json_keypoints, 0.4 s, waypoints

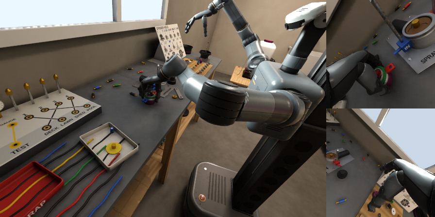R 479 -355 295, 0 0 -100, 100 0 0, 96, tips 17 -13 122, 29 106 123, 6 107 125, -18 107 121. L 590 86 29, 2 14 -99, -99 15 0, 54, tips 17 -5 123, 26 -75 125, 6 -76 125, -13 -42 56. Base. Camera 365 735 442, 18 -80 -57, -94 -30 13
{"right": {"points": [479.0, -355.5, 414.7, 420.9, -355.4, 294.7, 536.9, -355.4, 294.7], "thumb": [16.8, -12.7, 121.9], "index": [29.1, 106.0, 123.5], "middle": [5.6, 107.0, 124.6], "ring": [-18.0, 106.8, 121.1]}, "left": {"points": [588.3, 69.8, 147.7, 553.7, 91.7, 29.0, 626.9, 80.5, 28.7], "thumb": [16.7, -4.7, 123.4], "index": [26.1, -74.8, 125.0], "middle": [5.6, -75.9, 124.7], "ring": [-13.5, -42.0, 56.4]}, "base": [0.0, 0.0, 0.000]}

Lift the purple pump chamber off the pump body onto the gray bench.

{"left": {"points": [588.6, 69.6, 166.4, 544.4, 93.0, 47.7, 636.8, 78.8, 47.3], "thumb": [16.7, 1.6, 123.4], "index": [27.2, -89.6, 125.0], "middle": [5.6, -88.7, 124.7], "ring": [-13.5, -40.0, 62.4]}}
